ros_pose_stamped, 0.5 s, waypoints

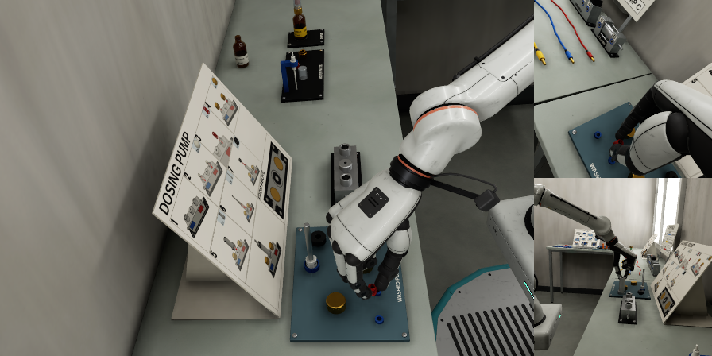R 510 179 58, 1 0 -100, 95 33 1, 0, tips 22 50 177, 23 80 178, 9 63 93, -14 59 83, -30 58 75. Camera 636 726 793, 1 -76 -65, -99 10 -14
pose: {position: {x: 0.5103, y: 0.1790, z: 0.0577}, orientation: {x: 0.581, y: 0.814, z: 0.003, w: 0.005}}
gripper: {position: 0.0000}
thumb: {thumb_x: 0.0217, thumb_y: 0.0500, thumb_z: 0.1765}
index: {index_x: 0.0228, index_y: 0.0799, index_z: 0.1784}
middle: {middle_x: 0.0090, middle_y: 0.0627, middle_z: 0.0933}
ring: {ring_x: -0.0143, ring_y: 0.0585, ring_z: 0.0833}
little: {little_x: -0.0305, little_y: 0.0582, little_z: 0.0752}

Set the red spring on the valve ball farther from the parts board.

pose: {position: {x: 0.4997, y: 0.0627, z: 0.1356}, orientation: {x: 0.616, y: 0.787, z: 0.004, w: 0.005}}
thumb: {thumb_x: 0.0227, thumb_y: 0.0591, thumb_z: 0.1743}
index: {index_x: 0.0238, index_y: 0.0713, index_z: 0.1759}
middle: {middle_x: 0.0090, middle_y: 0.0640, middle_z: 0.0905}
ring: {ring_x: -0.0141, ring_y: 0.0605, ring_z: 0.0800}
little: {little_x: -0.0302, little_y: 0.0586, little_z: 0.0741}
